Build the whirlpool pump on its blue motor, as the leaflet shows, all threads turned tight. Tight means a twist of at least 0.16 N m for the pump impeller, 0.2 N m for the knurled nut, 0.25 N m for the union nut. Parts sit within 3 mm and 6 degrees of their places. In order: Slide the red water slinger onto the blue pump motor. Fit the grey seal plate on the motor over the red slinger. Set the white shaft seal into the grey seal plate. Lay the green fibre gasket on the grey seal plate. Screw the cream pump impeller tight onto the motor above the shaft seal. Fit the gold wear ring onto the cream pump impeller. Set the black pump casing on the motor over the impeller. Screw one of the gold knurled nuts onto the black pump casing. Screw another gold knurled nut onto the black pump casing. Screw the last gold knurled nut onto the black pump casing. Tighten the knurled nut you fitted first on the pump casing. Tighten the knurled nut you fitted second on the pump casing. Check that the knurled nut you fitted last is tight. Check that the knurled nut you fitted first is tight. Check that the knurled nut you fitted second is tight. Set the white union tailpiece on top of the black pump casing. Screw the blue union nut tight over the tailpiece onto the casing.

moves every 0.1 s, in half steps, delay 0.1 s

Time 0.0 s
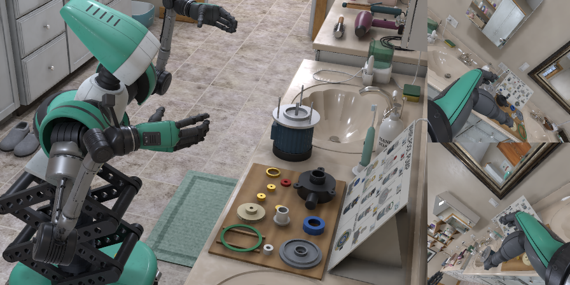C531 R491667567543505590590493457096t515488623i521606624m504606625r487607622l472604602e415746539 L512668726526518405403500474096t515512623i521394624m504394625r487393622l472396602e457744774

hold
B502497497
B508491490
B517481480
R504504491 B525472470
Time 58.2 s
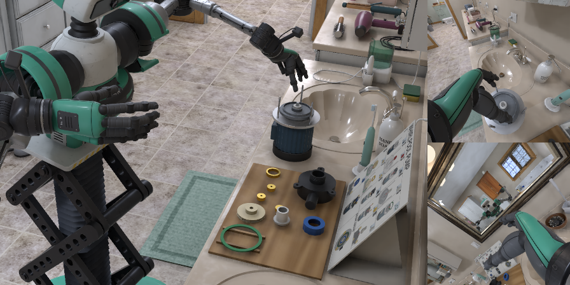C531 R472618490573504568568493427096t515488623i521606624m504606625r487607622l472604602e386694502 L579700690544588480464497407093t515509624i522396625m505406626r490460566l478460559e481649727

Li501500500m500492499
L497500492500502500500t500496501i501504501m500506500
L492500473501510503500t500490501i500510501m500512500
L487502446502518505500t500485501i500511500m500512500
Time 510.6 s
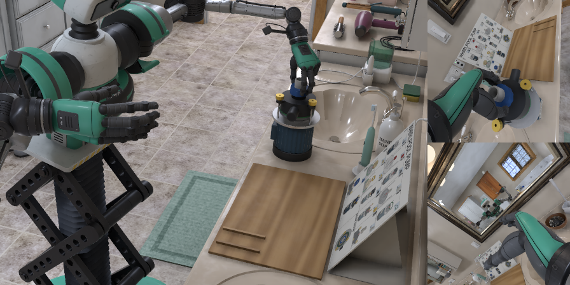C531 R472618490573504568568493427096t515488623i521606624m504606625r487607622l472604602e386694501 L579704689501600500469500595052t515486624i524419625m506418625r490459557l479460553e492653722

L502494501502614501500
L500494500502586501500i499508499r500499499e574508426
L498494499501542503500
L498494499502512501500
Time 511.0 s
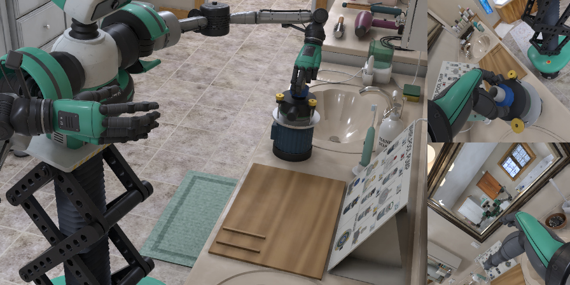C531 R472618490573504568568493427096t515488623i521606624m504606625r487607622l472604602e386694501 L579705689501600499541500591052t516487625i524419625m506419625r490458557l478459551e511659707

hold
Lt499487498m500506498r500499500
L498496499500496500500t499494500i500503500m500503500
L498496499500490500500t501500500i500499500m500499500r500501500
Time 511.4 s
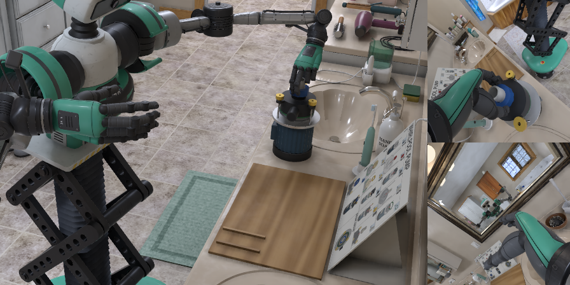C531 R472618490573504568568493427096t515488623i521606624m504606625r487607622l472604602e386694502 L579704689501600500546500589053t516487625i524420625m506419625r490458556l478459551e512658705

L499498502500462500500t500501500r500501500
L498500499500422500500t501501500i500498500m500498500
L497500501500394500500t501501500i500498500m500498500
L497500501499384497500t501503500i500497500m500497500
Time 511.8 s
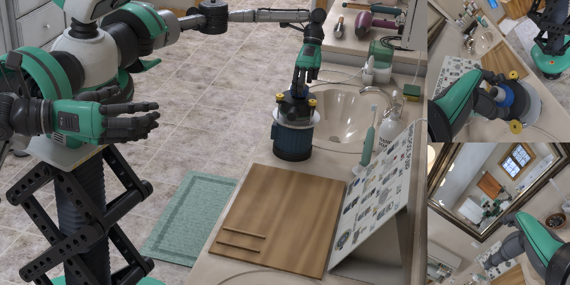C531 R472618489573504568568493427096t515488623i521606624m504606625r487607622l472604602e386694502 L579704689500600501520499598056t516489625i524418625m506417625r490458556l478459551e506657712

L496500500499382497500t500505500i500496500m500497500r500502502l501502502
L496500498499382497500t499503500r500501506l500502505e407466549
L497500497497390497500r500501506l500501504
L499500497497402497500l500500503
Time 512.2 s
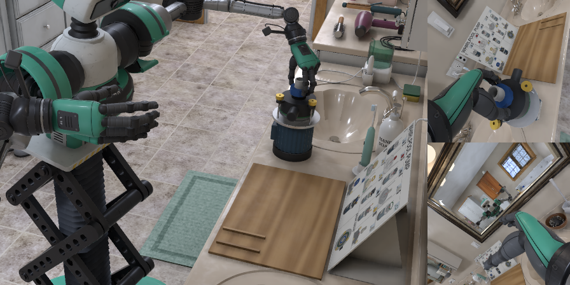C531 R472618490573504568568493427096t515488623i521606624m504606625r487607622l472604602e386694502 L579704689500600501435499576064t516493625i524414625m506414625r490460560l478461554e483649726

L500500500499410497500r500500502
L501500498501414498500r500500502l500500502
L499500497501414498500r500500502
L501500498501412498500r500500502l500500502
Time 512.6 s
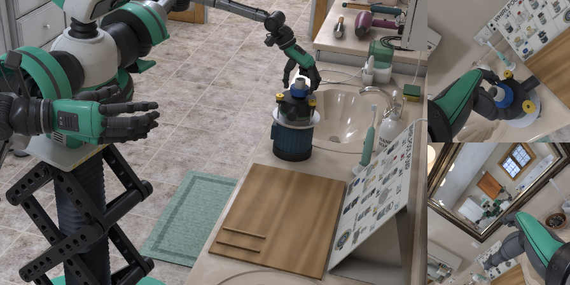C531 R472618490573504568568493427096t515488623i521606624m504606625r487607622l472604602e386694502 L579704689500600500405500530064t516493625i524413625m506414625r490460563l478461556e478644727

L503498499501402498500r500500502e530514491
L503498499501394498500l501500502
L503498499501388498500
L502500501500384500500
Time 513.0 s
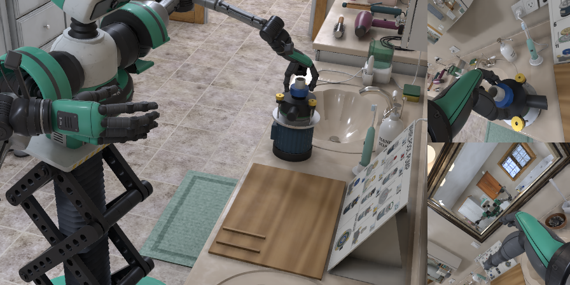C531 R472618490573504568568493427096t515488623i521606624m504606625r487607622l472604602e386694501 L579704689501600500411501455065t516493625i524413625m506414625r490460566l479461559e487648724

L503500499502382501500
L501500498502394501500
L499500497504434502500
hold
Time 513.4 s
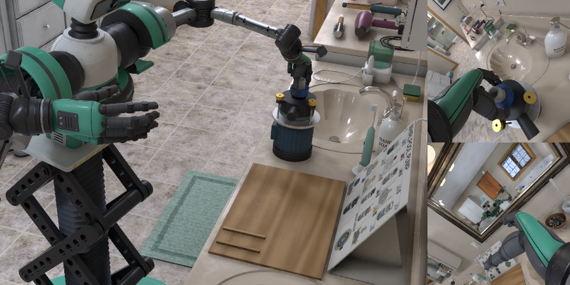C531 R472618490573504568568493427096t515488623i521606624m504606625r487607622l472604602e386694501 L580704689502600499466500406065t516493625i524413625m506414625r490460566l479461559e502658716

L497500501501494503500
hold
hold
L501500498500504500500t499498500i500503500m500503500
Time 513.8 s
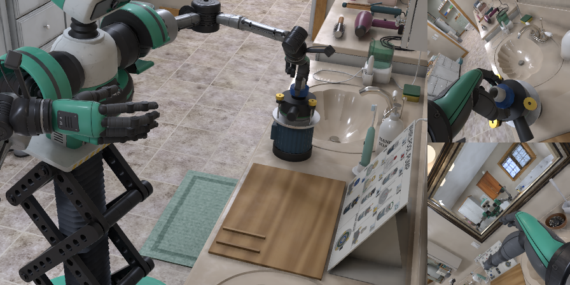C531 R472618490573504568568493427096t515488623i521606624m504606625r487607622l472604602e386694501 L579704689501600500471500404065t516493625i524413625m506414625r490460566l479461559e502658715

L501500498500510500500t499496500i500505500m500505500
L500500500500516500500m500505500
L497500501500526500500t500497500i500505500m500501500
L497500501499558502500t500497500i499500500m500499500
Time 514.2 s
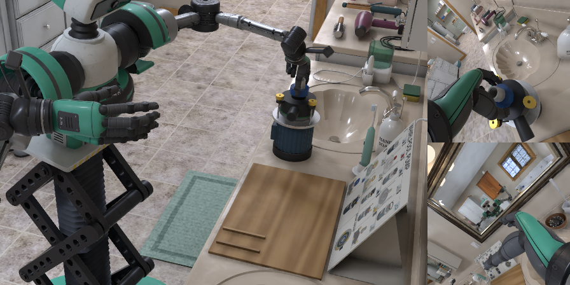C531 R472618490573504568568493427096t515488623i521606624m504606625r487607622l472604602e386694501 L579704689501600500465501406058t515490625i524417625m506417626r490460566l479461559e501658716

L497500501499592502500t500497500i500499500
L497500501499610502500t500496500e414444547
L496498500498612499500t500501500m500501500
L497498501498608499500t500495499i500504500m500504499r500500499
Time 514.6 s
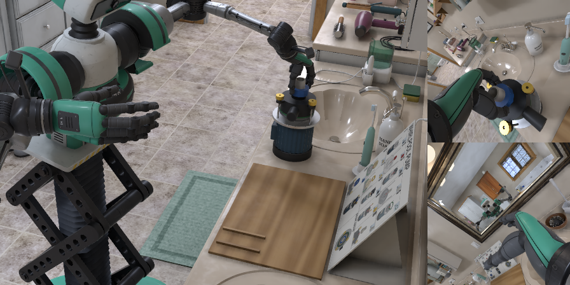C531 R472618490573504568568493427096t515488623i521606624m504606625r487607622l472604602e386694501 L579705689500600501421500439056t515488625i524416625m506416626r490460566l479461559e490649723

L497500501498604499500t500489499i499507500m500507499r500500497l500500497
L500500500497596501500t501485498i499509499m500509498
L500498500498590499500i499509499r500500497e484504506
L498498499498586499500t501486498i499510499m500510498r500500497l501499498
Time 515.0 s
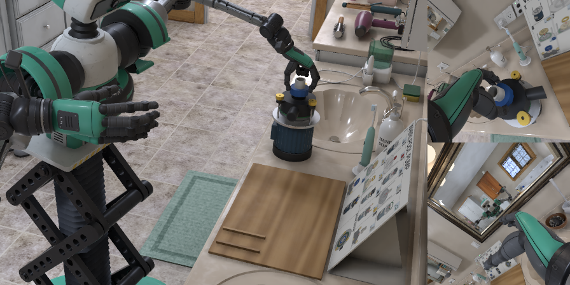C531 R472618490573504568568493427096t515488623i521606624m504606625r487607622l472604602e386694502 L579704689500600501400500506053t515485624i524417625m506417625r490460563l479460557e479643727

L498498499498586499500l501499498
L498498499497590501500r500500497l501499498
L500498500499596502500t502486498r500500497l500500498
L500498500500606500500
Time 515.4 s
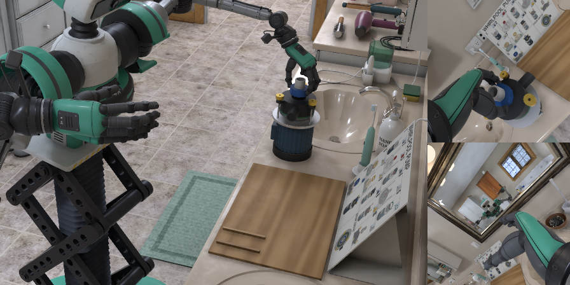C531 R472618490573504568568493427096t515488623i521606624m504606625r487607622l472604602e386694502 L579704690500600500422500562053t514485624i523417625m505417625r490460561l479460555e481647727

L501496498500612500500m501509499r500499497l500500498
L500496500500614500500
L498496499500614500500
L498496499500614500500t501484498r499499499l500499499
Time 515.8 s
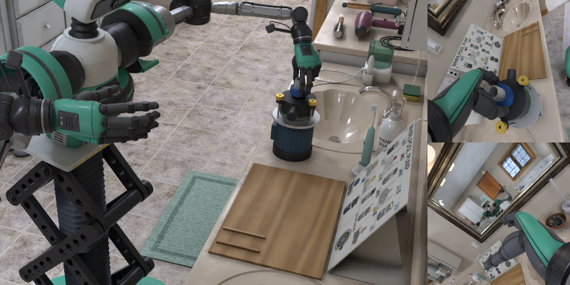C531 R472618490573504568568493427096t515488623i521606624m504606625r487607622l472604602e386694502 L579705690501600500486500599053t515486624i523418625m506418625r491459557l479459552e497655719

L498494499501590503500
L498494499501548503500
Lr500498499
hold
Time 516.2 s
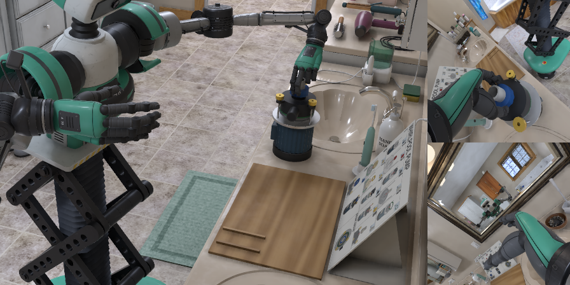C531 R473618490573504568568493427096t515488623i521606624m504606625r487607622l472604602e386694502 L580705689500600499545501589053t515486625i524419625m506419625r490458556l478458551e512659705

hold
L497496501502498501500t501492499i500504500m500504499r500501500
L497496501502496501500t501500500i500499500m500501500
L497496501500490500500t500501500m500499500
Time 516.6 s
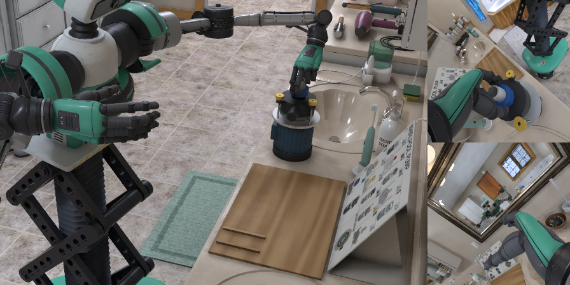C531 R472618490573504568568493427096t515488623i521606624m504606625r487607622l472604602e386694502 L579705689500600500545500589053t515486625i524419625m506419626r490457556l478458551e512659705

L497498501500480500500t500501500i500498500m500498500
L497500501501444498500t501501500i500498500m500497500
L498502499501408498500t501502500i500497500m500497500
L496500500499386497500t501504500i500497500m500497500r500502502l500500502
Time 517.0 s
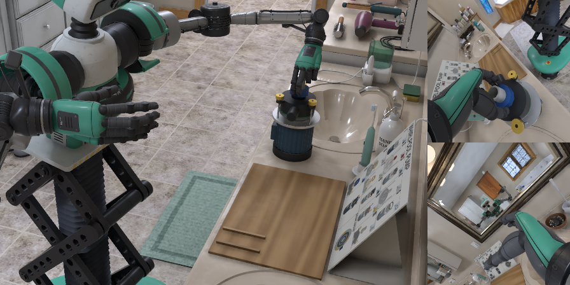C531 R472618489573504568568493427096t515488623i521606624m504606625r487607622l472604602e386694502 L579705689501600501520499598059t515490624i524416625m506416626r490458556l478458551e503657714

L496498500498382499500r500501506l500501503e396460572
L496498500498380499500t500502500r500501505l501502506
L499500497497382497500r500500504
L498502499499394497500l500500503
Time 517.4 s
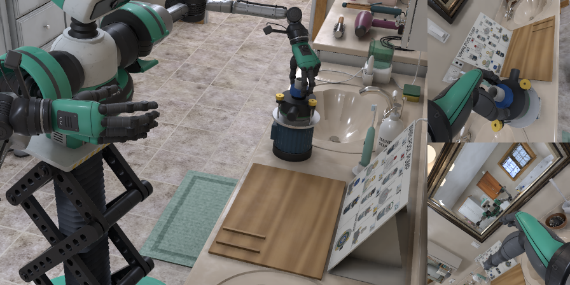C531 R472618490573504568568493427096t515488623i521606624m504606625r487607622l472604602e386694502 L579704690499600501450499587064t515493625i524414625m506414626r490460561l478460555e488651724

L499500497499408497500r500500502l500500502
L501500498499414497500r500500502l500500502
L501498498501416498500r500500502
L501498498501416498500r500500502
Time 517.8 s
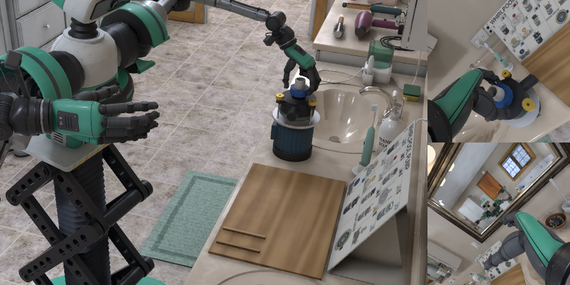C531 R472618490573504568568493427096t515488623i521606624m504606625r487607622l472604602e386694502 L579705689500600500407499536064t515493625i524414625m506413626r490460563l479460558e479644727

L501498498501410498500r500500502l500501501
L503500499501396498500
L503498499501406498500
L503498499501446498500
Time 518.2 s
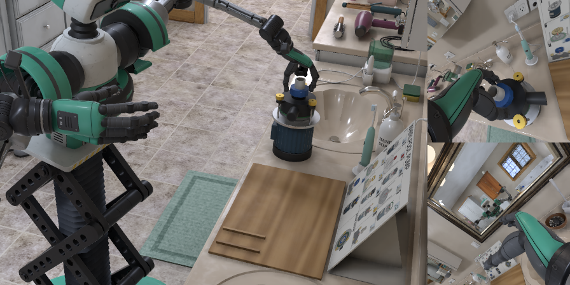C531 R472618490573504568568493427096t515488623i521606624m504606625r487607622l472604602e386694502 L579704689500600499404500473064t515493625i524414625m506413626r490460566l478461560e482643726

hold
L499500502502498501500
hold
hold
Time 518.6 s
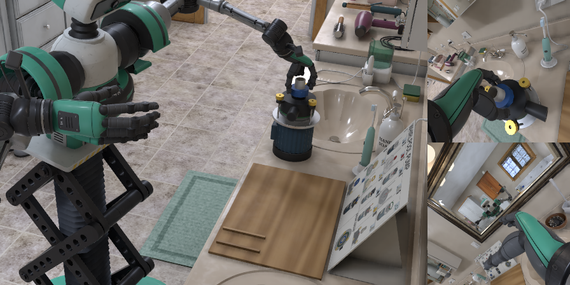C531 R472618490573504568568493427096t515488623i521606624m504606625r487607622l472604602e386694502 L579704689501600500413501451064t515493625i524414625m506413626r490460566l478461560e486645724

L500500500500502500500t500495500i500505500m500505500
L500500500500504500500
L499500502500506500500i500505500m500505500
L497500501500510500500t500496500i500499500m500500499
